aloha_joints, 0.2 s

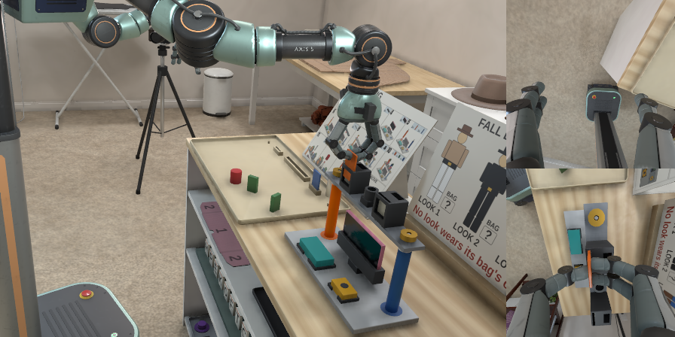R joints 29 60 49 50 -94 -15, 431 -713 239, 2 0 -100, 94 -33 2, 0, tips 0 -9 129, 12 7 130, -12 7 130. L joints 32 -8 83 -7 -115 91, 566 183 218, 0 0 -100, 0 -100 0, 126, tips 0 75 145, 12 -74 147, -12 -74 147. Torso joints 846. Base. Camera -347 -1354 643, 57 71 -41, 80 -60 8
[0.566, -0.137, 1.452, -0.126, -2.012, 1.590, 1.00, 0.000, 0.075, 0.145, 0.012, -0.074, 0.147, -0.012, -0.074, 0.147, 0.512, 1.041, 0.855, 0.871, -1.633, -0.266, 0.00, 0.000, -0.009, 0.129, 0.012, 0.007, 0.130, -0.012, 0.007, 0.130, 0.846, 0.000, 0.000, 0.000]

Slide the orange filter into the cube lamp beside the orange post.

[0.567, -0.138, 1.450, -0.127, -2.012, 1.591, 1.00, 0.000, 0.075, 0.145, 0.012, -0.074, 0.147, -0.012, -0.074, 0.147, 0.517, 1.030, 0.836, 0.860, -1.620, -0.275, 0.00, 0.000, 0.000, 0.123, 0.012, -0.001, 0.125, -0.012, -0.001, 0.126, 0.846, 0.000, 0.000, 0.000]
